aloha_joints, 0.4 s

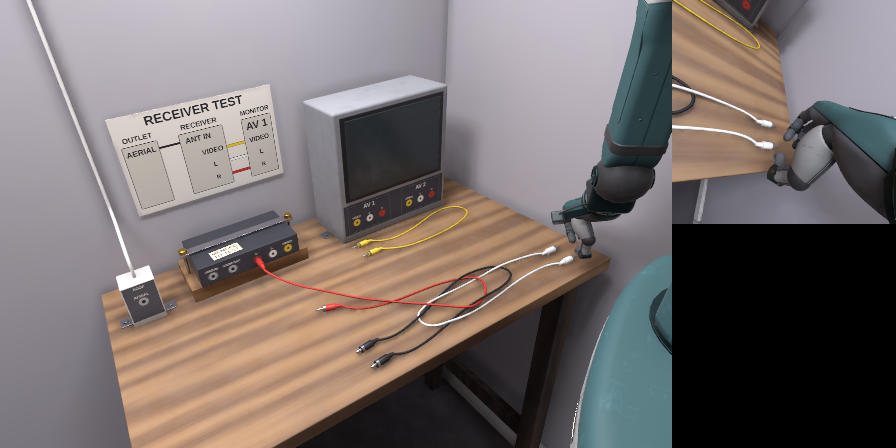R joints 69 50 121 -28 -12, 241 -457 40, -11 -6 -99, 50 -87 0, 11, tips 17 28 107, 18 66 108, 6 43 74. Torso joints 717. Camera 151 368 568, 54 -66 -52, -80 -59 -8
[1.209, 0.867, 2.111, -0.495, -0.203, 0.12, 0.017, 0.028, 0.107, 0.018, 0.066, 0.108, 0.006, 0.043, 0.074, 0.717]

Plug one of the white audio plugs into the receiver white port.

[1.222, 0.867, 2.108, -0.493, -0.228, 0.13, 0.017, 0.028, 0.106, 0.017, 0.067, 0.107, 0.006, 0.043, 0.074, 0.717]
